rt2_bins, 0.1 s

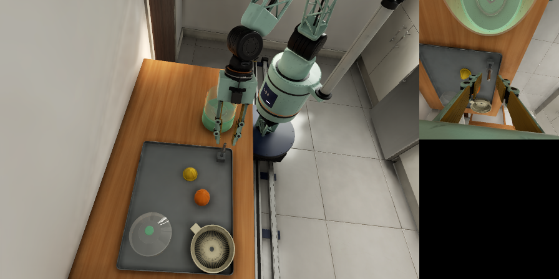R 663 308 153, 20 35 -92, -86 52 0, 46. Base. Camera 1009 666 903, -32 -42 -85, -88 46 10

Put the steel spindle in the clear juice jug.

0 130 130 122 128 128 131 188 128 128 128
